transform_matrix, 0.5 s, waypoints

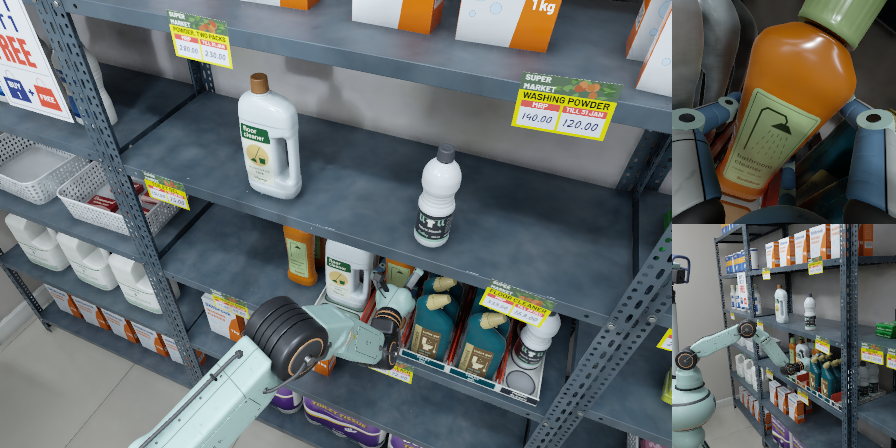R 764 -205 150, 100 6 -1, 6 -100 -4, 88, tips 0 -54 145, 45 27 146, -38 31 147. Base. Camera -40 -375 1071, 66 30 -69, 41 -91 0
matrix: 0.014 0.063 0.998 0.764 -0.042 -0.997 0.063 -0.205 0.999 -0.042 -0.012 0.150; gripper: 0.088; thumb: 0.000 -0.054 0.145; index: 0.045 0.027 0.146; middle: -0.038 0.031 0.147
base: 0.000 0.000 0.000

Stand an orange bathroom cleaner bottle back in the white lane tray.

matrix: 0.030 0.075 0.997 0.768 -0.054 -0.996 0.077 -0.204 0.998 -0.056 -0.026 0.147; gripper: 0.073; thumb: 0.000 -0.024 0.140; index: 0.049 0.012 0.145; middle: -0.033 0.012 0.145
